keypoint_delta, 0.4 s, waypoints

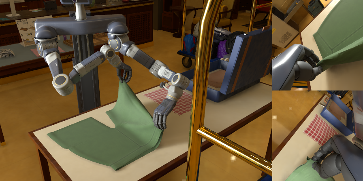R -89 678 1561, -1 100 -1, 79 2 61, 0, tips 13 35 123, 21 46 124, 5 48 125, -13 47 121, -28 49 109. L 111 758 1176, 1 100 -8, 79 4 62, 0, tips 17 -48 123, 20 -66 124, 3 -60 126, -12 -58 122, -28 -61 109. Base. Camera 866, -1 43 90, 100 2 0

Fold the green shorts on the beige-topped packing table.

R470465476t507535482i496480489m500488493r500500500l500500500 L481479487501500499501500499t503467479i500515495m501514494r500500500l500500500 B500500500
